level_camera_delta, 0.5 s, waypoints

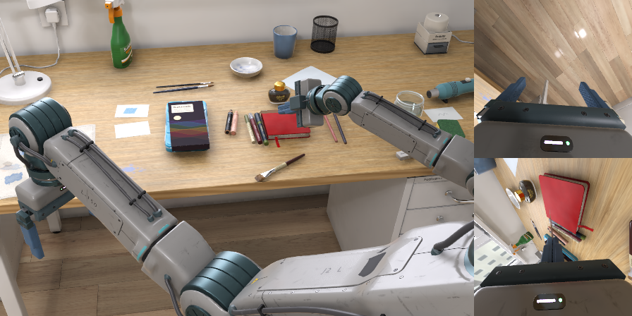R 128 782 1179, -55 58 60, 6 74 -67, 0. L -277 680 658, 0 100 0, -59 0 -80, 110. Camera 874, 1 62 78, 100 -1 0

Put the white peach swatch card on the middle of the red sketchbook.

R526521544487494500500 L500500500
